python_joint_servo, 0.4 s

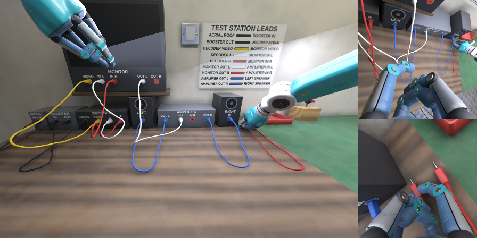R joints 83 49 -107 69 -113 25 56, 682 -305 833, 63 7 -77, -77 -10 -64, 0, tips 0 18 96, 10 0 122, 0 -16 68, -10 0 122. L joints 102 78 -85 126 -97 48 41, 476 170 1088, 53 -40 -75, 59 -46 66, 0, tips 0 -18 96, 15 0 123, 0 16 68, -15 0 123. Torso joints 426. Base. Head 0 20. Camera 170 0 1059, 94 0 -35, 0 -100 0
right.servo_j([1.440, 0.854, -1.872, 1.211, -1.976, 0.437, 0.977])
right.gripper.move(0.000)
right.move_thumb(0.000, 0.018, 0.096)
right.move_index(0.010, 0.000, 0.122)
right.move_middle(0.000, -0.016, 0.068)
right.move_ring(-0.010, 0.000, 0.122)
left.servo_j([1.783, 1.353, -1.479, 2.194, -1.693, 0.844, 0.717])
left.gripper.move(0.000)
left.move_thumb(0.000, -0.018, 0.096)
left.move_index(0.015, 0.000, 0.123)
left.move_middle(0.000, 0.016, 0.068)
left.move_ring(-0.015, 0.000, 0.123)
torso.move(0.426)
base.move(0.000, 0.000, 0.000)
head.move(0.002, 0.352)

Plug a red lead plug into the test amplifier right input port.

right.servo_j([1.480, 0.935, -1.857, 1.345, -2.034, 0.491, 1.038])
right.move_thumb(0.000, 0.024, 0.085)
right.move_index(-0.008, 0.000, 0.111)
right.move_middle(0.000, -0.017, 0.078)
right.move_ring(0.008, 0.000, 0.111)
left.servo_j([1.783, 1.354, -1.479, 2.196, -1.694, 0.845, 0.719])
left.move_thumb(0.000, -0.023, 0.085)
left.move_middle(0.000, 0.017, 0.077)
